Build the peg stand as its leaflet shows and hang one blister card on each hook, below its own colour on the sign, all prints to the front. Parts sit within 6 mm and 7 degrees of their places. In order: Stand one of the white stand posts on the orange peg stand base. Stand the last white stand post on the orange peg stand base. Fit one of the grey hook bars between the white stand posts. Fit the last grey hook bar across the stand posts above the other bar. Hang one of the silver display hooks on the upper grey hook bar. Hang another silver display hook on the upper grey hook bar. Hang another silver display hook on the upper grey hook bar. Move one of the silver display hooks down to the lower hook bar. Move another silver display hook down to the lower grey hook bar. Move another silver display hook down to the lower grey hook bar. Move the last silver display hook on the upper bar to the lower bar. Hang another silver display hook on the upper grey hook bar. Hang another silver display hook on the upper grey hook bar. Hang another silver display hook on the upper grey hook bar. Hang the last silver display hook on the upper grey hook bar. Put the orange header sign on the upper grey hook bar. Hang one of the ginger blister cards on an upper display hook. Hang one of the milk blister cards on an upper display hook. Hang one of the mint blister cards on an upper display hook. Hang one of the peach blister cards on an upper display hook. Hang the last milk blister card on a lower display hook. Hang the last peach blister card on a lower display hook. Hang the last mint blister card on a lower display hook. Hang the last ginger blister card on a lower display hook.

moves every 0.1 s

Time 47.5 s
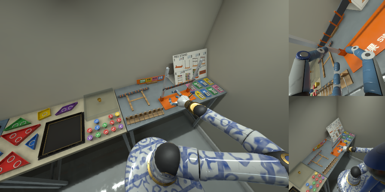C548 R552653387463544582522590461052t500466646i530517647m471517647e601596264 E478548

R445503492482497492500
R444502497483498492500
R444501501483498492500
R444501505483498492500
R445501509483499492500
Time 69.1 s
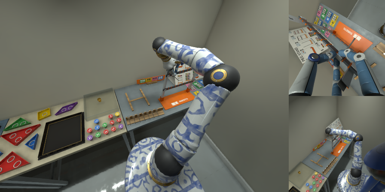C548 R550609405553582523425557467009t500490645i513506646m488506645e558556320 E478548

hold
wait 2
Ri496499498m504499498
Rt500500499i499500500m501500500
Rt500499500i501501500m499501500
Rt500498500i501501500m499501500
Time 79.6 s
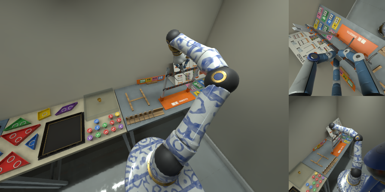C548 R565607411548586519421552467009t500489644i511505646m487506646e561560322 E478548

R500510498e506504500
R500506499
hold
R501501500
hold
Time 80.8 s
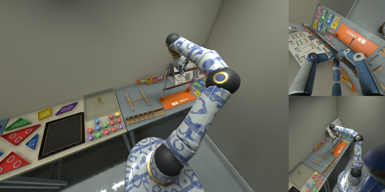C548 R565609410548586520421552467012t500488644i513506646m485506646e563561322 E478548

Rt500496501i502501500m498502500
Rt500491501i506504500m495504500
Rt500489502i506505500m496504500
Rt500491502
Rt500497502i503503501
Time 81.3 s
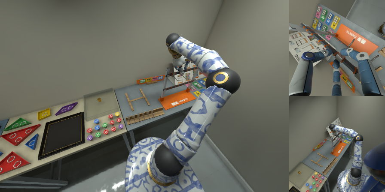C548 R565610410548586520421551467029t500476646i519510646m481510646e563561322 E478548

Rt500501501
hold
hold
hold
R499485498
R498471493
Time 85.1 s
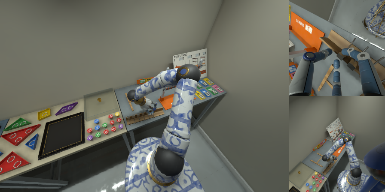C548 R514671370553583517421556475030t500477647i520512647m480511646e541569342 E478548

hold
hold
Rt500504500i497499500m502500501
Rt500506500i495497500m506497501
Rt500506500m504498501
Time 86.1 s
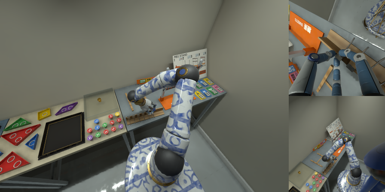C548 R514673370553583517421556475013t500487646i514507647m487507647e541569342 E478548

hold
Ri497499499
Rm503499499
Ri497499499
Ri496499499
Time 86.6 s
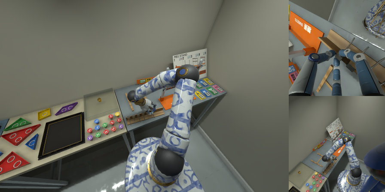C548 R514673370553583517421556475013t500487647i513507647m487507647e541569342 E478548

R500498500m503499499
R500490500m504499499e503496496
R500482500e504491491
R500480500i496500499e503488489
R500481500m504500498e502489490
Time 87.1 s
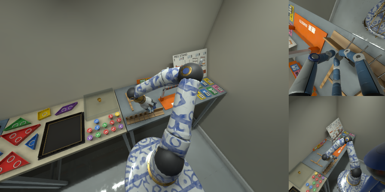C548 R514666370553583517421556475012t500487647i513507647m487507647e542566339 E478548

R500489500i495500499m505500498
R500496500i495499498
hold
Ri494499497
Rm505499498
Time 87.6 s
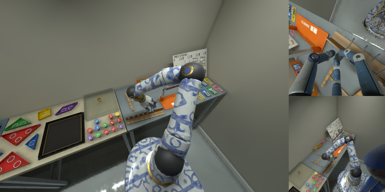C548 R514664370553583517421556475012t500487647i513507647m487507647e543564337 E478548

hold
hold
R508486502i494499497
R517472504500499499500m506500497
R524461504e516477469
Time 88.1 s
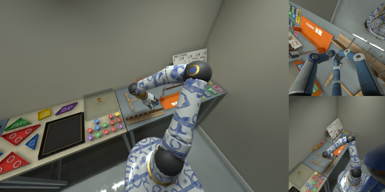C548 R518656372553583518421556474012t500487647i512507647m487507647e545560333 E478548

R526457504499499499500e518477464
R529455505e516477462
R530455504e513480461
R531456505500500499500i493499498e511483462
R531457505500499499500m507499498e510487465
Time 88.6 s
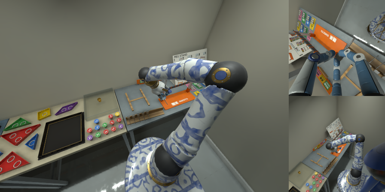C548 R534632374553583518421556473012t500487647i512507647m487507646e553549312 E478548

R533457507499499499500e511491470
R534458508i493498497e511495475
R535461511e511498480
R536463515500500500500
R538465520500499500500
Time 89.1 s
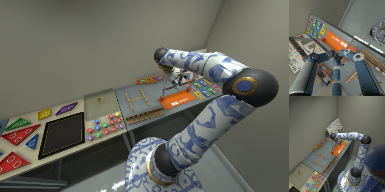C548 R553611380552584517421554471012t500487647i512507647m488507647e559546299 E478548

R539468524501499500500
R538474529501499500500i492499496
R536479534501499500500m508499497e510512518
R535484539502498500500e509516525
R533490542e506518529
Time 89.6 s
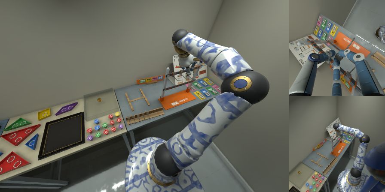C548 R572599397549585519421553470012t500487647i512507646m487507647e564552305 E478548

R528495542502498500500e503519532
R522498540e500519531
R517500532502499499500
R511501523502499499500
R506501512m509499496
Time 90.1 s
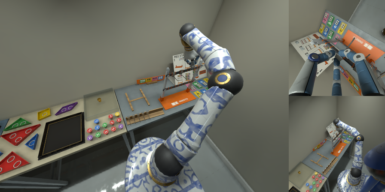C548 R582599413548585521421553469012t500487647i512507646m488507647e564561320 E478548

Ri492499497
hold
hold
Ri491499497
hold
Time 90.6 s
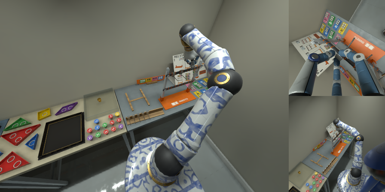C548 R582599413549585522421553469012t500487647i512507647m488507647e564561321 E478548

hold
hold
hold
R497507507499499500500
R495514512497499499500i491499496
R495518510
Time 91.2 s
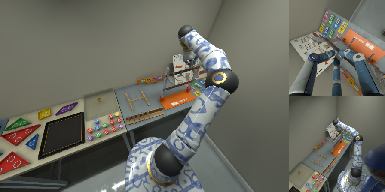C548 R581602416549585521422553467012t500487647i512507647m488507647e563563324 E478548

R498518503i490499496m509499496
R500514498
R501510498
R500505499
Ri491498496m510499496
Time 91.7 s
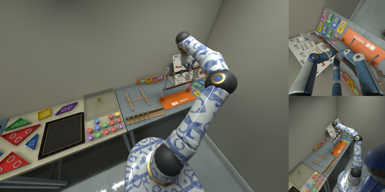C548 R581609416549585520422553467012t500487647i512507647m487507647e565564324 E478548

hold
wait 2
Rt500495499i496501496m506502496
Rt500490499i501504496m501505496
Rt500491500i503505497m500506497
Ri504504498m499505497
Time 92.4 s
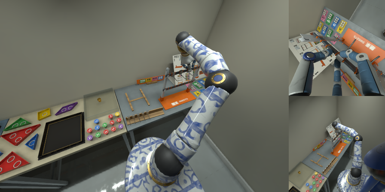C548 R581609416549585520422553467022t500478646i514511644m486511644e565564324 E478548

R500500500i504503500m498504499
Ri505501502m498503500
Ri504500503m497502501
Ri503499503m497499503
Rm497498503
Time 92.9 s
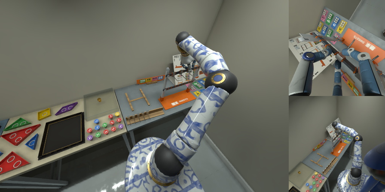C548 R581609416549585520422553467030t500477647i520512646m482514645e565564324 E478548

Rm498498502
hold
R500492499
R499478497
R493472487
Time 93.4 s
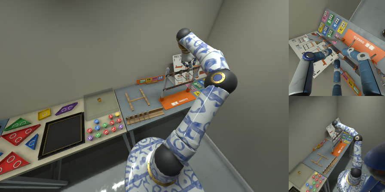C548 R580603415549585520422553467030t500477647i520512647m480512647e564563324 E478548

R485477470
R478487457e504477463
R473495452e503478460
R469504454499501501500e499480463
R465512457499502501500e495483469
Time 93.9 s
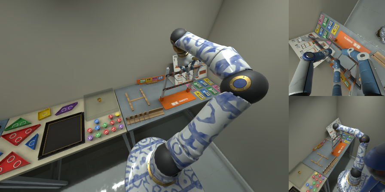C548 R566599393550584521422554468030t500477647i520512647m480512647e564551306 E478548

R463520462e494487478
R462527468e493491487
R461532474499502501500e492494496
R461536479
R462539482
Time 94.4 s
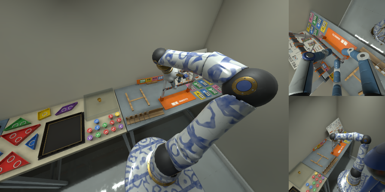C548 R546615379551584520422555470030t500477647i520512647m480512647e559546299 E478548

R463540486499501501500
R463541488499502501500e487503525
R464542490e488507530
R465543491500501501500e487510533
R465543492500501501500e485514537
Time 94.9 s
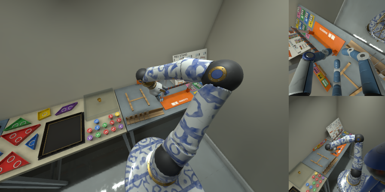C548 R526638373552583519422555472030t500477647i520512647m480512647e551548313 E478548

R465543493500501501500e483518539
R465543492500501501500e480521540
R467541492500501500500e478523539
R469538492500501500500e477524536
R474532493e480522528
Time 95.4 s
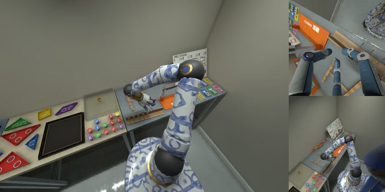C548 R509660369553583518422556473030t500477647i520512647m480512647e540560334 E478548

R480524495501501501500e484517520
R488515497
R495506499
hold
hold
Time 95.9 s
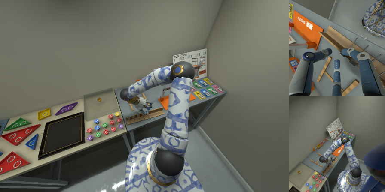C548 R504665368553583518421556475030t500477647i520512647m480512647e534565341 E478548

hold
hold
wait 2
R500507499
R501515498499500500500
R500518499
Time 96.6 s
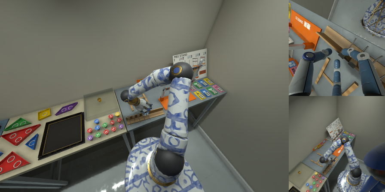C548 R505670367553583517421556474030t500477647i520512647m480512647e534566342 E478548

R500516500
R500509499
hold
hold
R500499501500501500500t500503500i497498500m502498500
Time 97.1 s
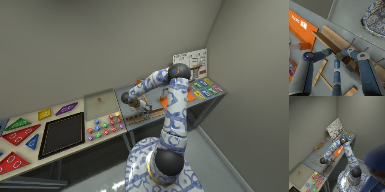C548 R505673367553583517421556474030t500477647i520512647m480512647e533569344 E478548

Rt500506500i495497500m504497500
R500500500
Rt500506500i495497500m504497500
Rt500505500i496497500m504497500
Rt500501499i499499499m501499499
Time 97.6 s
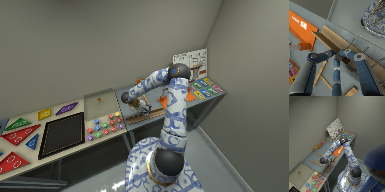C548 R505673367553583517421556475015t500485647i513508647m486508647e533569344 E478548

Rt500505498i494496497m506497498
Rt500506497i491495495m508495496
Rm508496496
hold
hold
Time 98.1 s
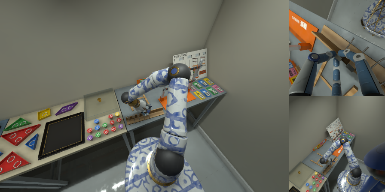C548 R505673367553583517421556475010t500489645i512505646m487506645e533569344 E478548

hold
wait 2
R500490500e503496496
R500481500e505490492
R500479500e504488490
R500481500e503489490
